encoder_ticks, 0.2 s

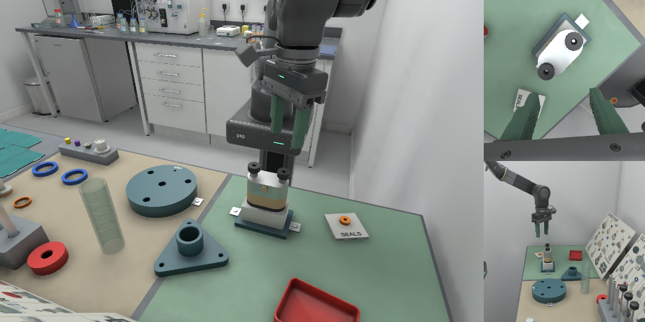R joints -25 26 92 0 62 68, 485 129 1050, 0 -1 -100, -67 -74 1, 55. Torso joints 500. Base. Camera 940 200 1279, -80 -27 -54, -34 94 2
1759,2346,3094,2045,2754,2817,55,500,0,0,2048

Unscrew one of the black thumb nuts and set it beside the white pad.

1763,2414,3072,2043,2708,2923,34,500,0,0,2048
